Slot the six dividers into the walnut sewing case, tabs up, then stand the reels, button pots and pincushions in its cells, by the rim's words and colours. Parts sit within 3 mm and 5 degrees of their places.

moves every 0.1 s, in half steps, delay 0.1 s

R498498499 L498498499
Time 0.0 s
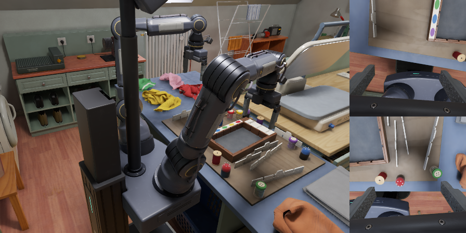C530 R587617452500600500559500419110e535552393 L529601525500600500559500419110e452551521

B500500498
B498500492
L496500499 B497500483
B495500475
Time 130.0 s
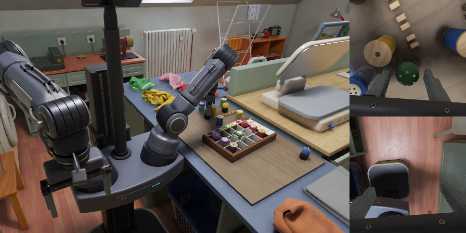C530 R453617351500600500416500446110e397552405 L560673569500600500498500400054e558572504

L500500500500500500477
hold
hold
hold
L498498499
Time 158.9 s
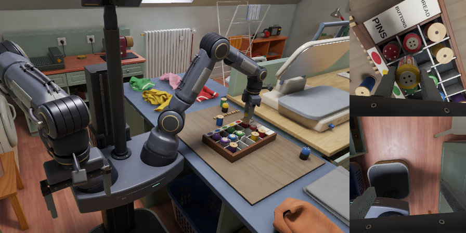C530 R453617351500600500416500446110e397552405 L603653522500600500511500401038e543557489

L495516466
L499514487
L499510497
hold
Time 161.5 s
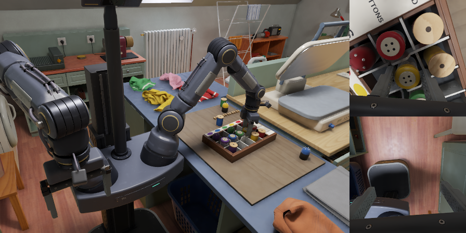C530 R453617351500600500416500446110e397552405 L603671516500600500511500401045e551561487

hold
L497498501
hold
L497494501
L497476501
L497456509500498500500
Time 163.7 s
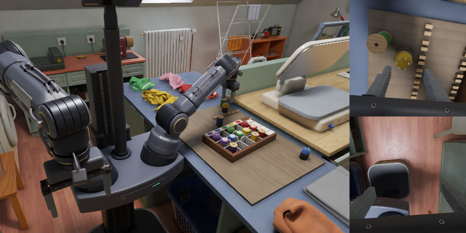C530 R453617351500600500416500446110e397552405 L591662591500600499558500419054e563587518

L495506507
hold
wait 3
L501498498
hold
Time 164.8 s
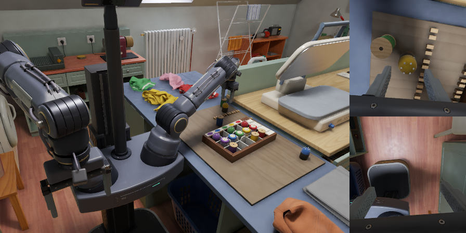C530 R453617351500600500416500446110e397552405 L591664592500600500559500419054e563589521

L498538499
L498536499
L498526499
L498514499
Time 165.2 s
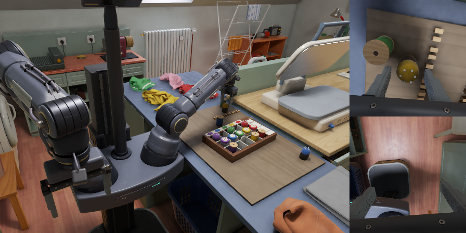C530 R453617351500600500416500446110e397552405 L590672592500600499559499419054e565592522

hold
hold
L498498499502498501477
hold
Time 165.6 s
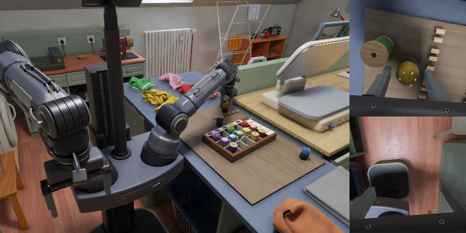C530 R453617351500600500416500446110e397552405 L590673592500600500559500419054e565592522

L498498499500500500500
L498498499
hold
hold
L498498499500500500494
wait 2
L499478497
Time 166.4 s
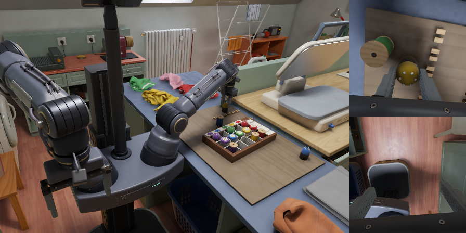C530 R453617351500600500416500446110e397552405 L591673592500600500559500419037e565592522

L498454495500502500500
L499428480500508500500
L500420460500514500500
L503428435500520500500
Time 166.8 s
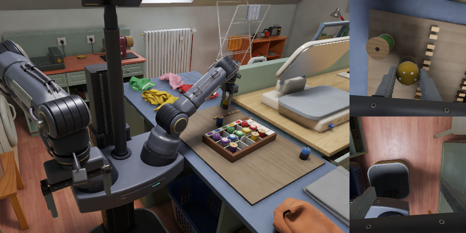C530 R453617351500600500416500446110e397552405 L591665590500600500557500418037e564588519

L505446417500528500500e482436432
L504470408500532500500
L505484400499536502500
L504492397499536502500
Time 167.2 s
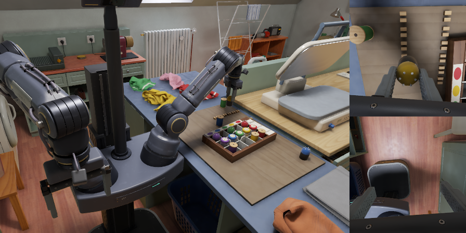C530 R453617351500600500416500446110e397553405 L592653574500600501540500408037e559574505

L503496399498534499500
L503498399498534499500
L505500400500534500500
L505502404500534500500
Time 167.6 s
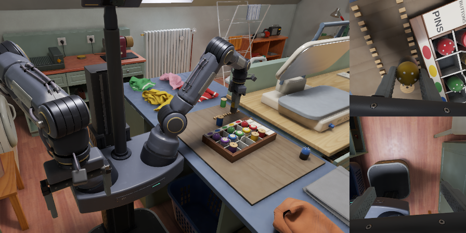C530 R453617351500600500416500446110e397553405 L593652551500600500514500401037e549562495

L506504408500532500500
L504506425497526501500
L502510441497520501500
L500512466500512500500
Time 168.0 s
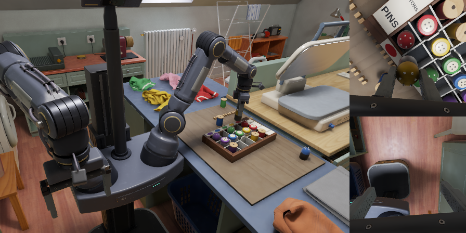C530 R453617351500600500416500446110e397553405 L594654532500600500491500400037e540556492

L498512482500506500500
hold
hold
hold
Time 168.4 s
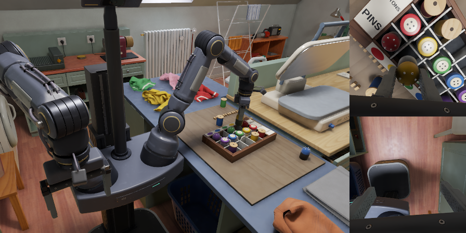C530 R453617351500600500416500446110e397553405 L594656527500600500485500401037e539556491

hold
L499500502
hold
hold
L497498501
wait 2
L497518501
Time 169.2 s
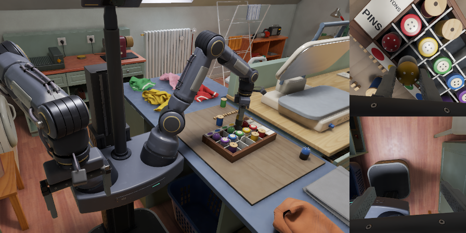C530 R453617351500600500416500446110e397553405 L595656527500600500485500401037e539556491

L497538501
L497548501
L497548501
L497542501
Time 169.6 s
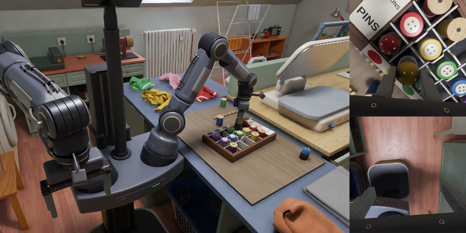C530 R453617351500600500416500446110e397553405 L594663527500600500485500401037e543558491

L498532499
L498522499
L499510502501500498510
L497504501501500498508
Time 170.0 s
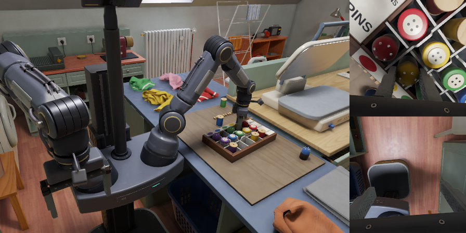C530 R453617351500600500416500446110e397553405 L594671527500600500485500401037e548561491

L497500501500500500500
hold
hold
hold
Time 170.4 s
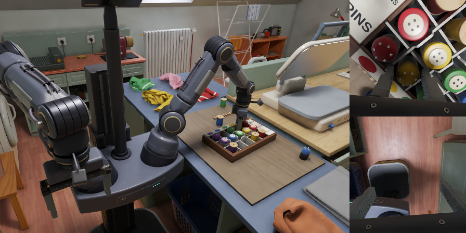C530 R453617351500600500416500446110e397553405 L594672527500600500485500401045e548561491

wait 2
L499476504
L498452512
L495446543499496497500
L493452576500492496509
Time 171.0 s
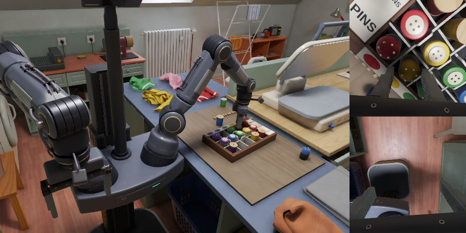C530 R453617351500600500416500446110e397553405 L594667528500600500485500401045e546559491

L493470600500490496500
L493490606500490496500
L494500609500490494500
L494500609500490494500
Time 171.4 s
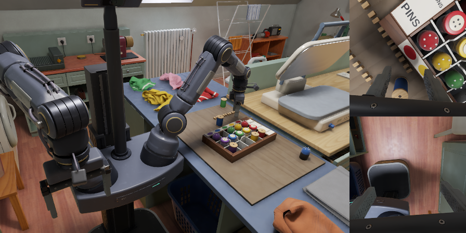C530 R453617351500600500416500446110e397553405 L593660548503600499492500400054e549562495

L492498610500490494500
L492498610500490494500
L493500612500490494500
L494500609502490494500
